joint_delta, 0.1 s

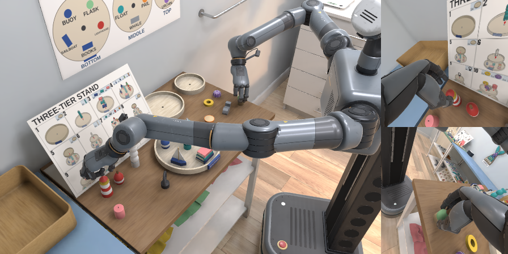R joints 54 89 -57 123 126 -64 -69, 431 -208 41, 1 0 -100, -26 97 0, 27, tips 17 26 124, 26 70 124, 6 68 125, -13 41 67. L joints 87 47 -92 40 89 -48 50, 825 375 120, 10 -18 -98, -87 -50 0, 42, tips 16 -17 124, 26 -76 124, 6 -76 125, -13 -40 66. Torso joints 542. Base. Camera 393 1018 970, 16 -72 -68, -98 -21 0

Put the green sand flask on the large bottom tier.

R500500500500500500500494t500501500i500496500m500498500r500500500 Lt500500500i500500500m500500500r500500500 B500500500
